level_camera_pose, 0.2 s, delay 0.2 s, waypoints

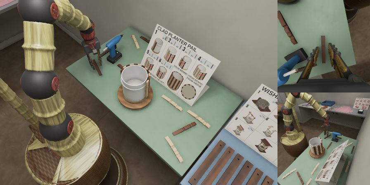R -264 933 833, 2 100 -4, -89 0 -46, 36. Base. Camera 1001, 0 83 55, 100 0 0
R434733458502600496411500454036 B500500500

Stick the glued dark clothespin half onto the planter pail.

R435737458501600499411500455036
